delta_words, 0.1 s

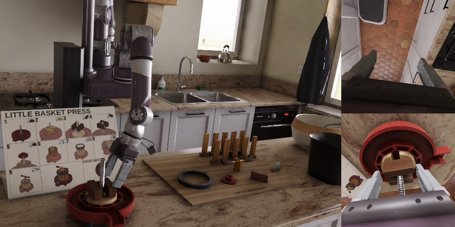R -141 508 1036, -34 92 -20, 52 0 -86, 79. L -357 271 2090, 0 100 0, -50 0 87, 94. Base. Camera 623, 2 26 97, 100 -10 0

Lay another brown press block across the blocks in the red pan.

R right 28 up 15 away 30 tipaway 1 ccw 4 open 1 L right 0 B500500500
